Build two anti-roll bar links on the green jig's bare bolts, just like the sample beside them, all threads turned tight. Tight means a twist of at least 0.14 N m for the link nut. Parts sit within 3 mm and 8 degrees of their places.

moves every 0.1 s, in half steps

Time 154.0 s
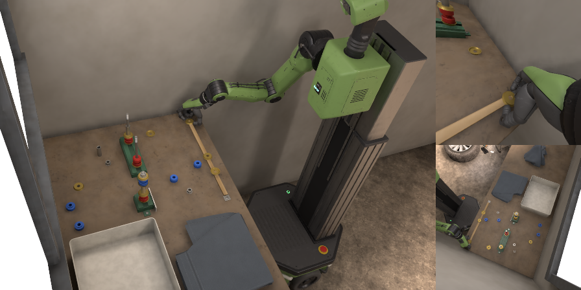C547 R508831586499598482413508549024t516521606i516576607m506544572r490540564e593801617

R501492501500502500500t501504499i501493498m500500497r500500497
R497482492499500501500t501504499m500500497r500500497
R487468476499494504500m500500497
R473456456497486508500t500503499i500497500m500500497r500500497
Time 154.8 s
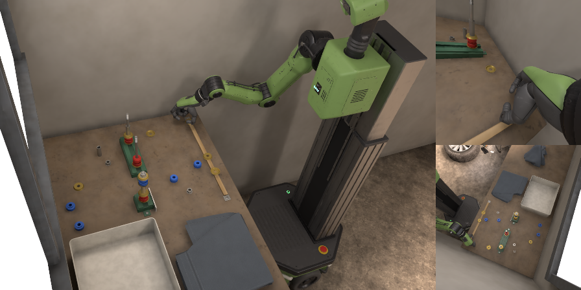C547 R501820576496598479408504539016t517526606i517568607m506544574r490540566e587801609

R501500501499500501500t500501500i500500501m500500501r500500501
Rt500502500i500497500m500499500r500500499
Rt500500501i500499500m500500501r500500501
R500498494500498500500
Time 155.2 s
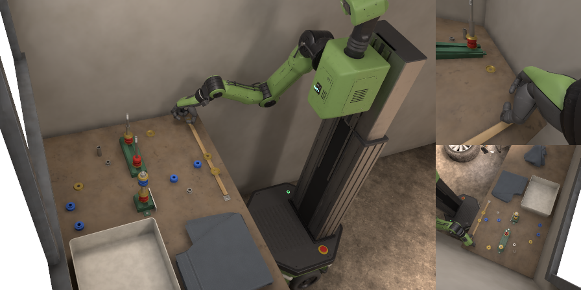C547 R501820576495598479408504539013t517527606i517567608m506543574r490540566e587801609

R499492476501488499500t500497501i500504500
R499486453503480497500t499492500i499508500
R497482435503470497500t498490500i499510500
R497478426504466499500i499508500
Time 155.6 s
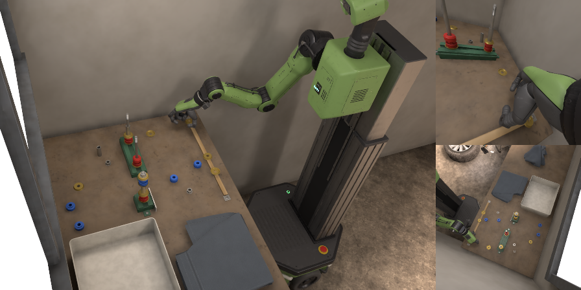C547 R501817566500598480403505524026t516519607i516575608m506544575r490540566e585801602

R497476424504464499500t499496500
R499476425504464499500t500498500
R500478424506462500500
R500478424504462501500
